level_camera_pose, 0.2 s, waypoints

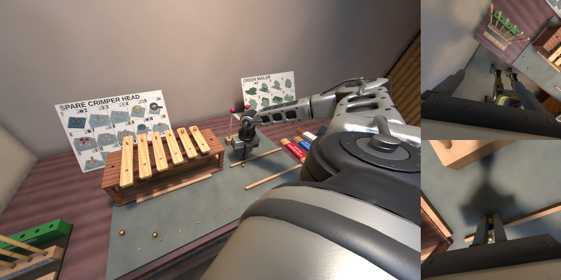R 150 492 459, 0 100 0, 97 0 23, 13. L -440 67 -63, 0 100 0, 70 0 72, 110. Base. Head -46 40. Camera 521, 0 64 76, 100 0 0
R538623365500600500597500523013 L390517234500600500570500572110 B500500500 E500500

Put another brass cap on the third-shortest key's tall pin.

R537617364500600500597500523000
